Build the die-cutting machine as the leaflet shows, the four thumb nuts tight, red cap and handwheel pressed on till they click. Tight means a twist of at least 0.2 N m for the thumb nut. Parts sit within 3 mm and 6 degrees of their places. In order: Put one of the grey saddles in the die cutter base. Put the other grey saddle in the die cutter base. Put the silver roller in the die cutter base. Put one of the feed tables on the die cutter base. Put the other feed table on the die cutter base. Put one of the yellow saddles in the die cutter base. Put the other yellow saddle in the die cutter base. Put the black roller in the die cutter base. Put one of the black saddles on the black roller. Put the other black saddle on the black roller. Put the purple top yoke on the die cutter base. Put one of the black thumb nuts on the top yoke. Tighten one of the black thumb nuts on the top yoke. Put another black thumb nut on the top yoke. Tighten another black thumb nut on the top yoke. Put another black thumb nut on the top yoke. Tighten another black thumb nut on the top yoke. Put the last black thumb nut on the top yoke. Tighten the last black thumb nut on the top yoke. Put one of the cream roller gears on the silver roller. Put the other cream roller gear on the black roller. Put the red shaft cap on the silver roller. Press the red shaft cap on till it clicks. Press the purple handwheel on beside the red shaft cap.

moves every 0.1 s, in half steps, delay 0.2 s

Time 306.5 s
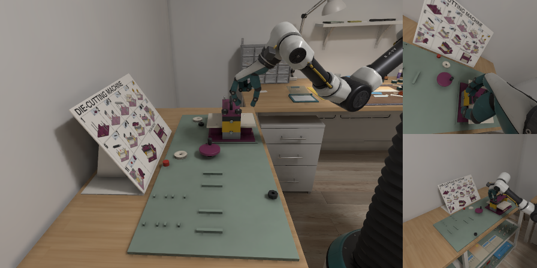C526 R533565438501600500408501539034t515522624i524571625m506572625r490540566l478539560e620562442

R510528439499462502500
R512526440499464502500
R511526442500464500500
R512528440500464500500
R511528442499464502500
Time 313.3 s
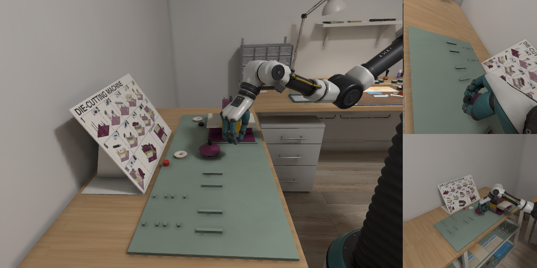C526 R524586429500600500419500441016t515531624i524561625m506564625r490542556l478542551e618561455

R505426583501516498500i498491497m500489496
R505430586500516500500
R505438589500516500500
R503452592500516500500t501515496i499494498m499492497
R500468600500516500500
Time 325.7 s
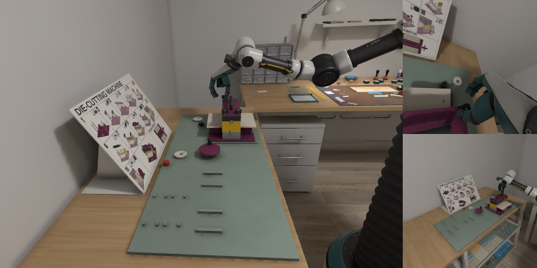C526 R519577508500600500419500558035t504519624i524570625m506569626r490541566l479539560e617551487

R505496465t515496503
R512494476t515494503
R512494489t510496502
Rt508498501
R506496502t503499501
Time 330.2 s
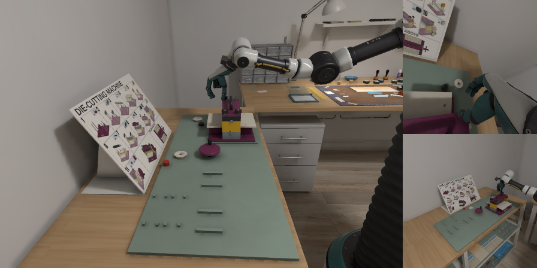C526 R513577507500600499418501557036t523518625i524570625m506569626r490541566l479539560e611546479

R536496516t488510499
R536496506t484507499
R534496499t481503500
R525496492t476498500
R517496485t476492501
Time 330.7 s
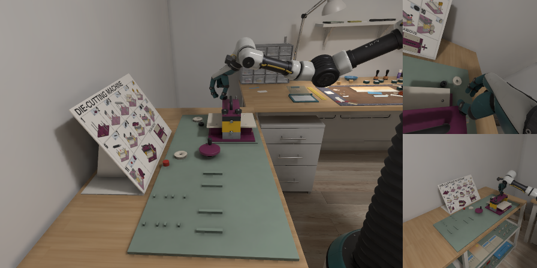C526 R517578506499600499418500557019t532535622i524570625m506569626r490541566l479539560e617551485

R504496485t474488501
R493496492t475486501
R485496503t475489499
R482498513t481495498
R484498523t487503498
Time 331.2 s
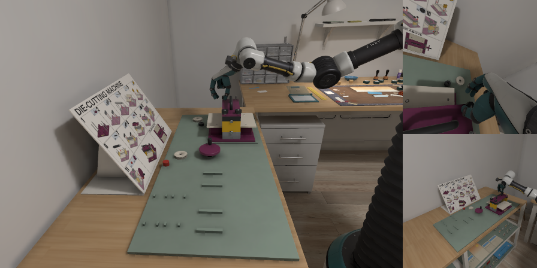C526 R516577503500600499418500557037t510518624i524570625m506569626r490541566l479539560e614550480

R491498531t493511498
R504496537t497519498
R515496535t500527499
R521496525t505532499
R526496506t508522498
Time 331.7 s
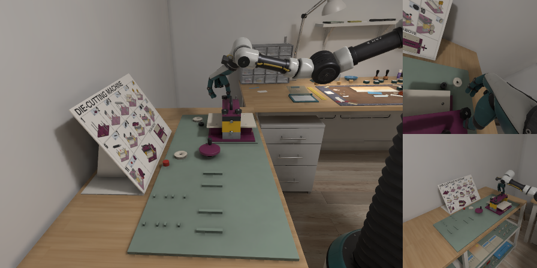C526 R515578509500600500418501557039t499515623i524570625m506569626r490541566l479539560e613546481

R530494488t511502501
R528492478t510493502
R521494468t507491502
R516496461t506491502
R508496471t507493502
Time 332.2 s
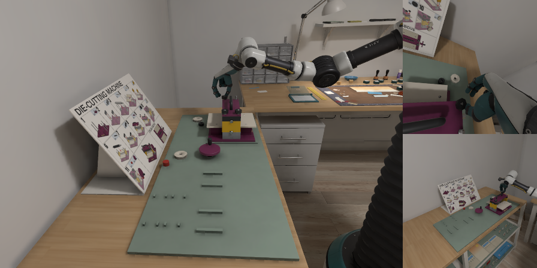C526 R520577507500600500418500557025t510529623i524570625m506569626r490541566l479539560e618552487

R503496487t505496501
Rt501500500
Rt499502500
hold
hold
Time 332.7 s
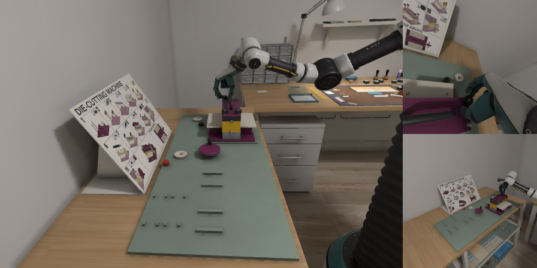C526 R521577503500600500418500557031t516523625i524570625m506569626r490541566l479539560e618553485

hold
R485496496
R470496496
R466494501
R472496509t500503499
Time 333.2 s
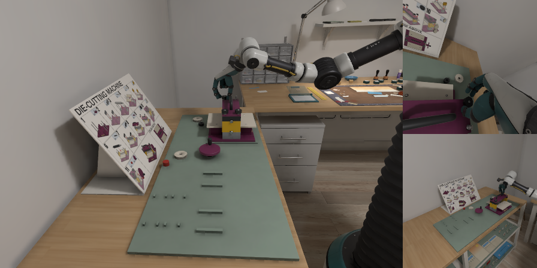C526 R518577503500600499418501557033t515522625i524570625m506569626r490541566l479539560e615551482

R483496517t499506499
R494496526t498507498
R508494532t497507498
R519496531t494507498
R531496525t490504499
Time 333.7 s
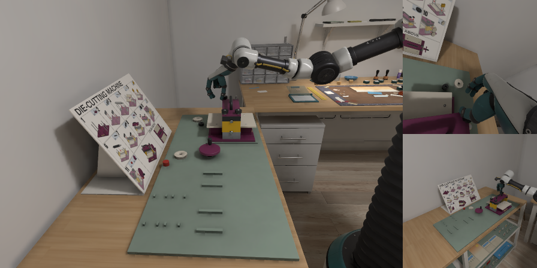C526 R513577506500600499418501557030t522524624i524570625m506569626r490541566l479539560e611546479

R538498513t488498501
R535500495t490492502
R526500480t494490503
R514498470t500493501
R501498467t503495501
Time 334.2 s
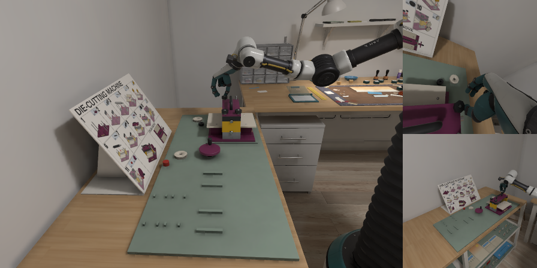C526 R519577509500600500418500557027t509528623i524570625m506569626r490541566l479539560e617551486

R488496473t505497501
R479496481t507499501
R475496493t509502500
R475496506t508506500
R482496519t505508499
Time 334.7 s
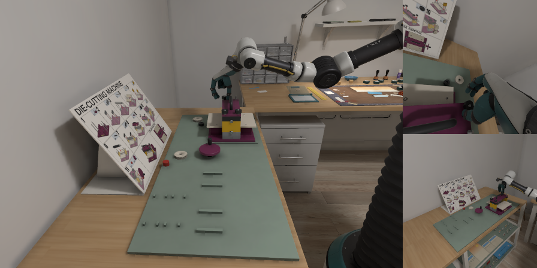C526 R516578503501600500418501557037t513517625i524570625m506569626r490541566l479539560e614550480

R490496528t502509499
R501494537t499509498
R513494541t496508499
R532496533t493504499
R546496514t493499500
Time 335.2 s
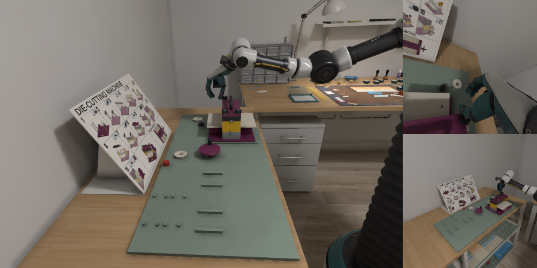C526 R513577510500600500418500557025t521529623i524570625m506569626r490541566l479539560e611545481

R544496487t496496501
R535494469t498496501
R518496458t500496501
R504496457
R498496470
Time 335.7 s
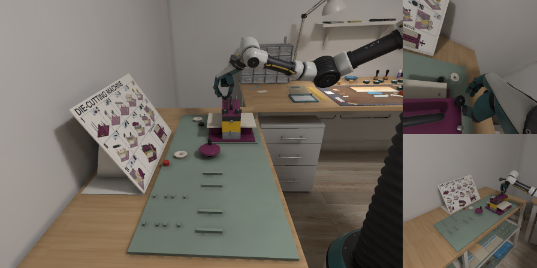C526 R522578507500600500418500557029t514526624i524570625m506569626r490541566l479539560e619553488

hold
hold
hold
hold
hold
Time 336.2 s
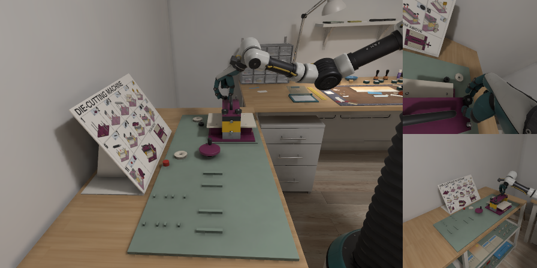C526 R521578503500600500418500557030t515524625i524570625m506569626r490541566l479539560e619554486

R501496498500456500500
R501496498500412500500
R504494501500402500500
R504492501499408502500
R504494498497428503500
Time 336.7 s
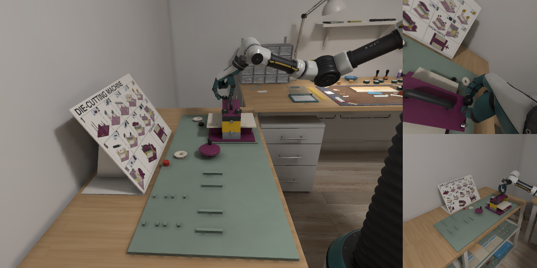C526 R521578503501600500401501513030t515524625i524570625m506569626r490541566l479539560e622551496

R503492497497464503500
hold
hold
R503496500
hold
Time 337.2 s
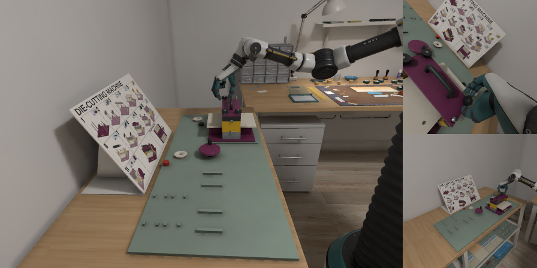C526 R521577503500600500402500480030t515524625i524570625m506569626r490541566l479539560e622547500

hold
Rt500506500i500495500m500494500
hold
Rt500506500i500495500m500494500
Rt500500499i500495500m500494500
Ri500495500m500499499
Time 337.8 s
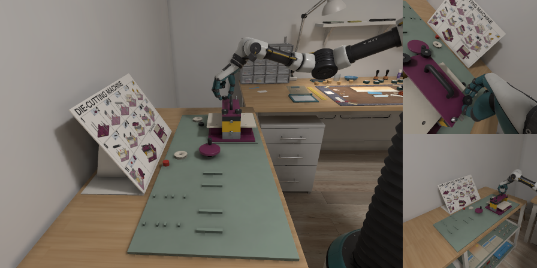C526 R521577503500600499402500481022t515528625i524565625m506564626r490541566l479539560e622547499

R504496498501506498500i500495500
R506496499501536498500t501507499i499498499m500494498
R506496499500570500500t502521494i498492497m499487496r500500498l501501498
R504496498502592501500t503528490i497488495m499484494r500500497
R503496500502600501500t504527490i497486495m499484493l501500497
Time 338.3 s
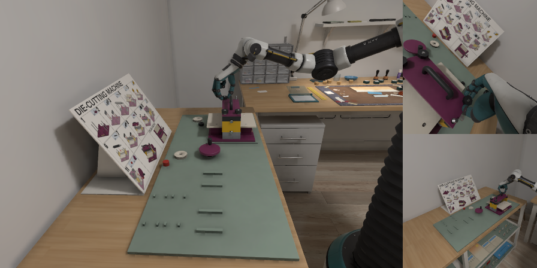C526 R521577503501600500400501498018t515529624i524562625m506563626r490541566l479539560e623550497

R503496500500606500500t504530488i497485494m500483492r500500497l501500497
R503496500501608498500t505533486i497483494m500482491r500500497
R504496498501598498500t505530488i497485494m499483492r500500497l500500498
R506496499503580500500t507534485i497484494m498481491r500500497l500500498
R507496501501568498500t510535484i497484493m499480490l500500498
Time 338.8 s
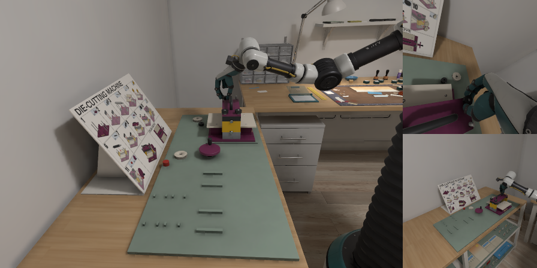C526 R520578503500600499439501579016t511530624i524560625m507562626r490541561l479539555e613550475

R507496501501558498500t511535484m500480490r500501497l500501498
R507494501500534500500t511535484l500501498
Rt513535484
hold
Rt513534484r500501499l500501499
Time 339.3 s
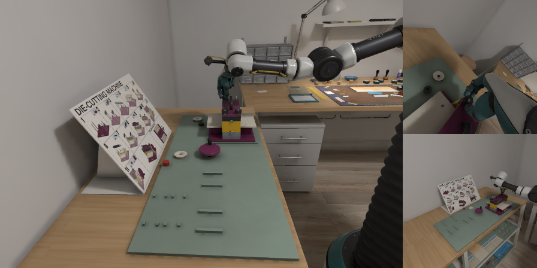C526 R520578503500600500482500598014t510531623i525559625m505562626r490541557l479540552e605539465

hold
hold
hold
Rt508523492i496489496m501487494
Rt502506499i499497499m500497499
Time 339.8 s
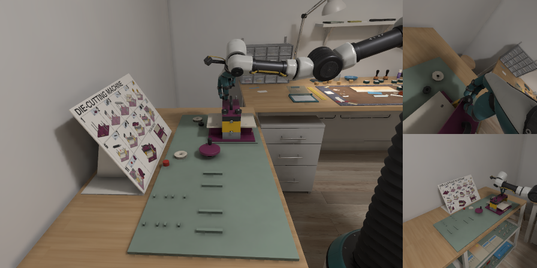C526 R521578503500600500481500598014t512531623i526560625m504562626r490542556l478541551e605540465

Rt500499500i500501500m500501500
R506496499t500497500i501503500m499503500
Rt501495500i500506500m499506500r500500501l500500501
Rt503494500i500508500m501507499r500500503l500500503
Rt503496500i498506500m502504499r500499504l500499503
Rt502499500r500498507l501498505
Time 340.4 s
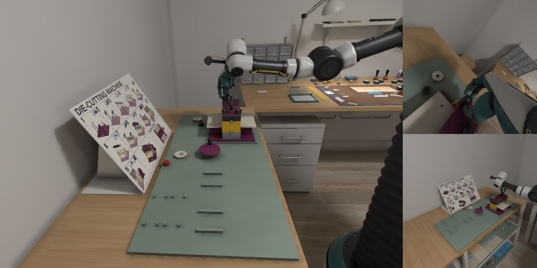C526 R521577503500600500482500598027t513525624i526567625m504568626r490542557l478541552e605539465

R504496498500492500500l500499503
R504496498500468500500i499500500r500500504l500500503
R506496499500446500500r500500502l500500502
R504496501500434500500
R504494501500422500500r500500501
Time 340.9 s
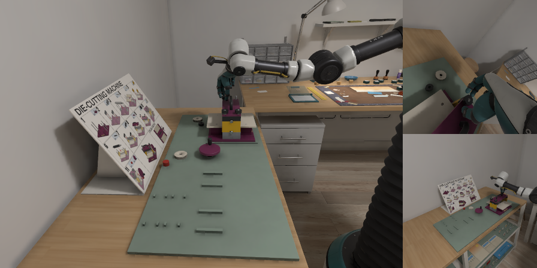C526 R521578503500600500462500592030t514524624i524570625m506570625r490540565l478540558e609546470

R503496500500406500500l501499501
R504496498499398502500
R504494498499396502500
R504494498499402502500
R501494498497406500500
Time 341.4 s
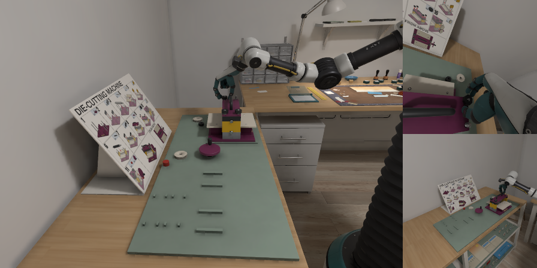C526 R521578503501600501406501533030t514524624i524570625m506570625r490540566l479539559e621553492

R501494498497412500500
R501494498499420502500
R503496500499430502500
R503494500497458500500
hold
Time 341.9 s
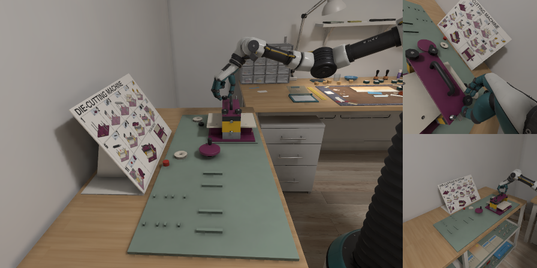C526 R521578503500600501409501458030t514524624i524570625m506570625r490540566l479539559e619543498

R504496498500498500500
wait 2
Rm500499500
Rt501504500i500496500m500495500
hold
Ri500496500m500495500
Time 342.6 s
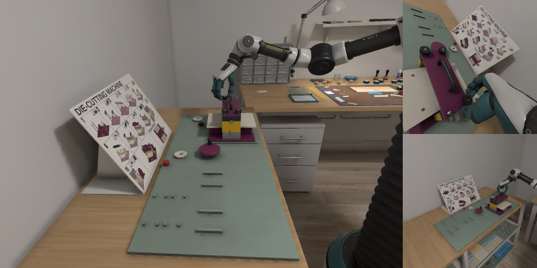C526 R521578503501600500412501452028t515525624i524569625m506568625r490540566l479539559e617541497

Rt500503500i500496500m500495500
Rt500498500i500496500m500495500
R504496498500506500500i500496500m501500500
R506496499500532500500t500501500i500501500m500499499
R506496499500560500500t501515497i499495498m500493497r500500499l500500499
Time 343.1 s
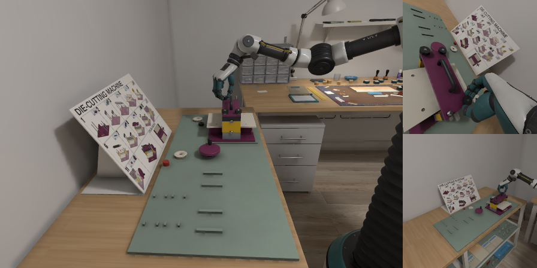C526 R520577503501600500411501454022t515526624i524563625m506562626r490540566l479539559e617541497

R506496499500562503500t503527491i498489496m499487494r500500497l500500498
R504494498500536503500t505536484i497482493m499482491l501500497
Rr500500497
Rm499481491r500500497l501501497
Rt509534485
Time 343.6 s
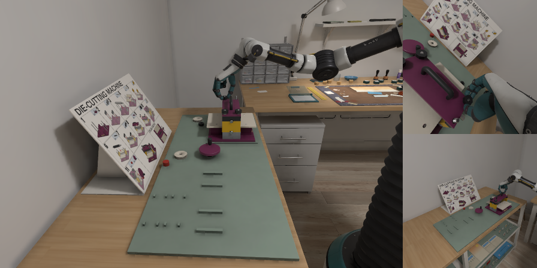C526 R521578503500600500401500488016t512531623i523561625m506562625r491540563l479539556e623548499

Rr499500497l500500498
Rr499500497l500500498
hold
hold
R503494500500524500500t510535484r500501498l500501499
